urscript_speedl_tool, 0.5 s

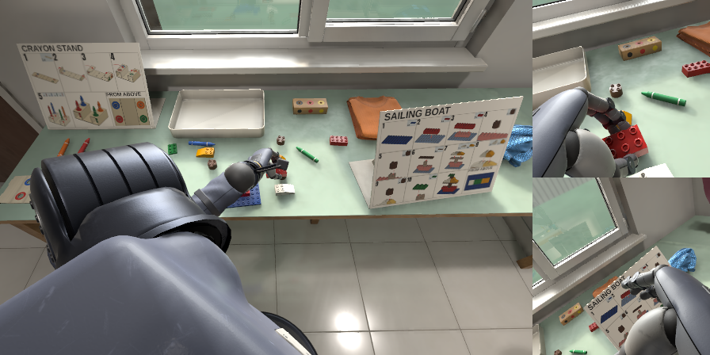R 369 219 190, -53 53 66, 77 -3 64, 96, tips 15 -12 123, 21 106 124, 4 106 125, -13 107 122, -28 104 102. L 37 623 471, 47 87 16, 5 15 -99, 26, tips 15 -29 124, 23 -69 125, 7 -69 124, -10 -42 56, -22 -42 51. Base. Head 49 54. Camera 1455, 0 81 58, 100 0 0

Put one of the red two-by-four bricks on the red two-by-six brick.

speedl(in_tool([0.000, 0.000, 0.000, 0.00, 0.00, 0.00]), a=5) # right
rq_move(0) # right
set_thumb([0.000, 0.000, 0.000]) # right
set_index([0.000, 0.000, 0.000]) # right
set_middle([0.000, 0.000, 0.000]) # right
set_ring([0.000, 0.000, 0.000]) # right
set_little([0.000, 0.000, 0.000]) # right
speedl(in_tool([-0.182, 0.043, -0.119, -0.15, -0.14, -0.15]), a=5) # left
rq_move(227) # left
set_thumb([0.000, 0.000, 0.000]) # left
set_index([0.000, 0.000, 0.000]) # left
set_middle([0.000, 0.000, 0.000]) # left
set_ring([0.000, 0.000, 0.000]) # left
set_little([0.000, 0.000, 0.000]) # left
set_base([0.000, 0.000, 0.000])
set_head([0.00, 0.00])
